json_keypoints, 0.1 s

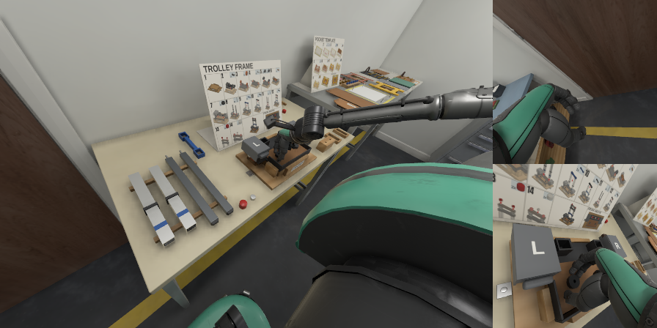R 391 -493 826, -1 0 -100, 74 -68 -1, 31, tips 15 24 124, 24 70 125, 6 70 125, -10 40 65, -21 39 59. L 391 498 929, 0 0 -100, -90 -44 0, 31, tips 15 -24 125, 24 -70 125, 6 -70 125, -10 -40 66, -21 -39 60. Base. Head -42 34. Camera 169 -59 1199, 46 -55 -69, -65 -74 16
{"right": {"points": [391.8, -493.2, 945.7, 372.3, -475.8, 825.9, 409.7, -510.1, 825.6], "thumb": [15.2, 24.1, 124.1], "index": [23.6, 69.6, 125.5], "middle": [5.9, 70.1, 125.4], "ring": [-9.5, 40.2, 65.1], "little": [-21.3, 39.3, 58.6]}, "left": {"points": [390.9, 498.1, 1049.0, 367.8, 486.2, 929.1, 413.5, 508.9, 928.9], "thumb": [15.3, -23.8, 124.5], "index": [23.7, -69.8, 125.1], "middle": [6.0, -69.8, 124.9], "ring": [-9.5, -40.3, 66.3], "little": [-21.4, -38.6, 60.1]}, "base": [0.0, 0.0, 0.000], "head": [-0.733, 0.596]}

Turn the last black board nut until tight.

{"right": {"points": [390.3, -494.1, 945.3, 366.4, -483.7, 825.5, 413.6, -502.9, 825.2], "thumb": [15.0, 23.9, 124.2], "index": [23.7, 69.6, 125.5], "middle": [5.9, 70.2, 125.4], "ring": [-9.5, 40.2, 65.4], "little": [-20.8, 39.0, 58.8]}, "left": {"points": [391.6, 497.7, 1048.9, 368.5, 485.8, 929.0, 414.0, 508.5, 928.8], "thumb": [15.4, -23.5, 124.6], "index": [23.7, -70.5, 124.8], "middle": [6.4, -69.9, 124.9], "ring": [-9.5, -40.3, 66.5], "little": [-21.1, -38.6, 59.8]}}
